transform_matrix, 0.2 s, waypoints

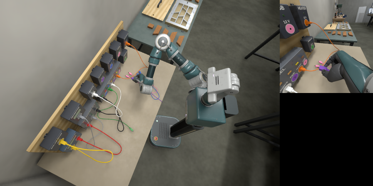R 484 -238 193, 60 -21 -77, -33 -94 0, 0, tips 17 37 123, 16 60 125, 7 45 62, -10 43 56, -22 42 51. Base. Camera 460 327 1211, -3 -40 -91, -99 -12 9
matrix: 0.728 -0.334 0.599 0.484 -0.256 -0.943 -0.214 -0.238 0.636 0.002 -0.772 0.193; gripper: 0.000; thumb: 0.017 0.037 0.123; index: 0.016 0.060 0.125; middle: 0.007 0.045 0.062; ring: -0.010 0.043 0.056; little: -0.022 0.042 0.051
base: 0.000 0.000 0.000

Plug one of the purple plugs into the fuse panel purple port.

matrix: 0.732 -0.313 0.606 0.527 -0.247 -0.950 -0.193 -0.234 0.635 -0.008 -0.772 0.148; thumb: 0.019 0.067 0.108; index: 0.022 0.029 0.109; little: -0.022 0.042 0.052
